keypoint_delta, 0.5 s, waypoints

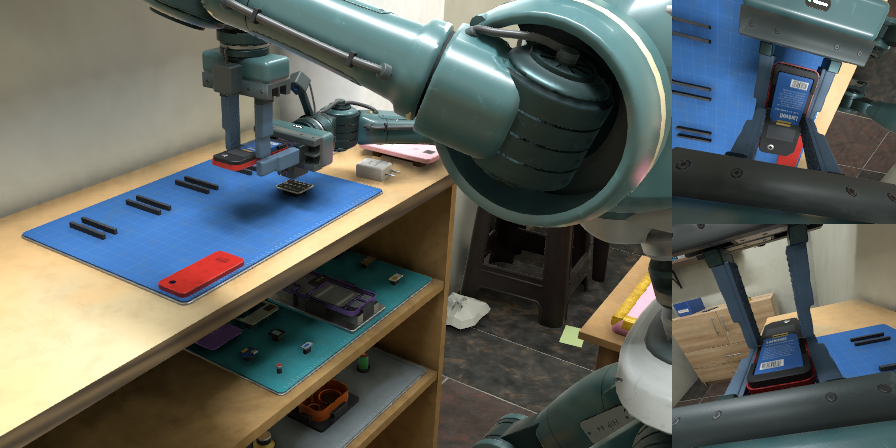R -115 356 981, -58 -1 -81, -81 -1 58, 47. L -115 331 981, -1 100 -1, 81 1 -58, 42. Base. Camera 458, 0 41 91, 100 -1 0

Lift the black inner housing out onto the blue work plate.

R500505500492502506508502495 L499471500494499508510500497 B500500500
